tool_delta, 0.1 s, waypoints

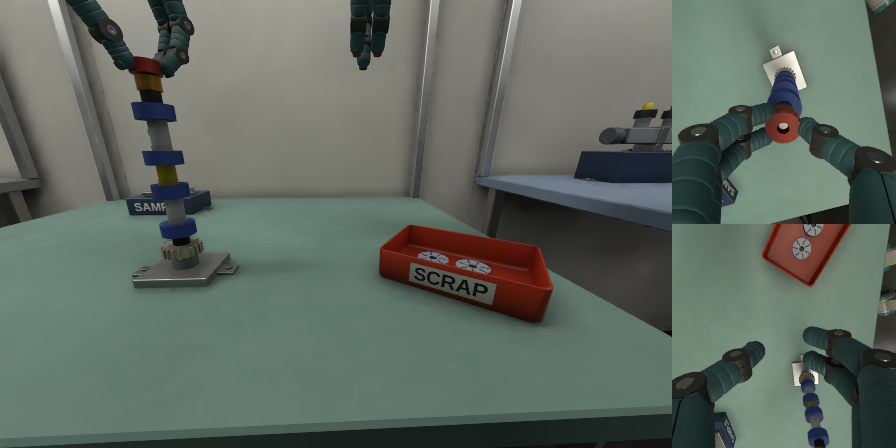R 36 -113 341, -1 100 1, -2 1 -100, 31, tips 0 -25 145, 12 24 147, -12 23 147. L -201 -89 293, 1 100 1, -40 1 -92, 17, tips 0 19 145, 12 -15 147, -12 -16 146. Base. Head -19 18. Camera 163, 0 30 95, 100 0 0

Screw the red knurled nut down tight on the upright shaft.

R499500500499500500499t500500500i500500500m500500500 L500500500500500500507t500504500i500496500m500496500 B500500500 E501500
